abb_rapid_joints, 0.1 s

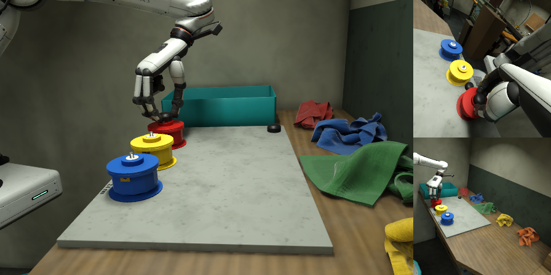R joints -45 32 72 -67 147 110, 451 322 903, 1 -1 -100, -57 -82 0, 32, tips 21 39 176, 34 91 178, 9 92 178, -14 58 81, -31 59 74. Torso joints 355. Base. Camera 898 -397 1095, -40 87 -30, 92 40 -5
MoveAbsJ [-44.9,32.0,71.9,-66.8,147.0,109.8], vmax, fine, tool0;
g_MoveTo 31.7;
Set_thumb [20.8,38.7,176.5];
Set_index [34.0,91.1,177.8];
Set_middle [8.9,92.2,177.5];
Set_ring [-13.7,58.1,81.3];
Set_little [-30.7,58.8,73.7];
Set_torso [355.5];
Set_base [0.0,0.0,0.0];

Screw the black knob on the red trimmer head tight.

MoveAbsJ [-39.5,34.1,68.6,-57.6,151.3,125.8], vmax, fine, tool0;
g_MoveTo 16.7;
Set_thumb [23.5,54.7,172.5];
Set_index [32.9,84.7,176.0];
Set_middle [8.8,86.8,176.3];
Set_ring [-14.7,60.2,79.3];
Set_little [-30.5,59.2,72.4];
Set_base [0.1,0.0,0.0];
